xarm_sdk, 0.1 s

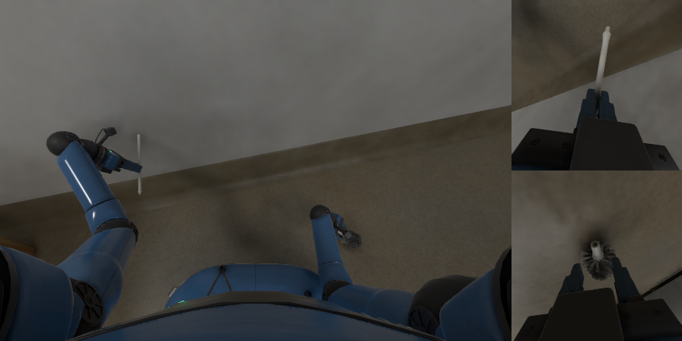R 408 -384 80, -4 -61 -79, 80 -49 34, 46. L 561 454 369, 26 -42 -87, 58 79 -21, 9. Base. Head 0 55. Camera 102 0 1003, 57 0 -82, 0 -100 0
right.set_servo_cartesian([408.3, -383.7, 80.5, 156.8, 30.4, 46.0])
right.set_gripper_position(416)
left.set_servo_cartesian([560.8, 453.8, 368.7, -166.6, 26.6, 149.6])
left.set_gripper_position(79)
base.move(0.0, 0.0, 0.0)
head.move(-0.1, 55.0)

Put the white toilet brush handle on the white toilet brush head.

right.set_servo_cartesian([408.0, -383.3, 80.5, 156.6, 30.7, 45.8])
left.set_gripper_position(0)
base.move(0.2, 0.0, 0.0)
head.move(-0.2, 55.0)
